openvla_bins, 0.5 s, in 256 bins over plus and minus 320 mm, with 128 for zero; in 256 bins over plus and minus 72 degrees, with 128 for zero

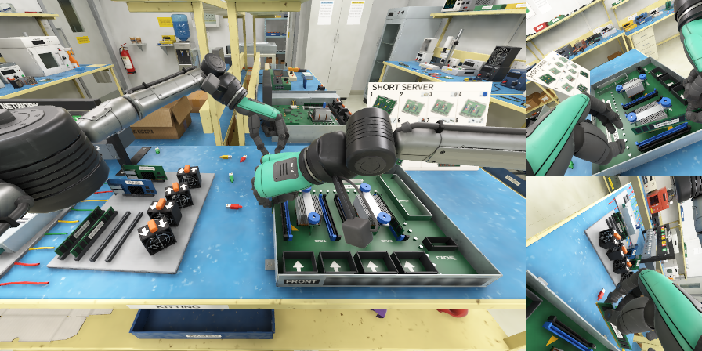R 21 49 407, 1 39 92, -100 -1 1, 0, tips 16 40 124, 24 55 126, 1 51 124, -10 43 56, -22 42 51. L 20 -64 497, 18 90 40, -98 17 8, 15, tips 15 -32 124, 24 -62 125, 7 -62 125, -10 -41 66, -21 -39 60. Base. Camera 431, 0 -79 -62

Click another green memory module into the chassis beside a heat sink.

128 128 128 128 128 128 0 127 128 128 128 128 128 128 129 129 128 128 128 128 128 128 128 128 128 128 128 128 39 128 128 128 128 128 128 128 128 128 128 128 128 128 128 128 130 106 128
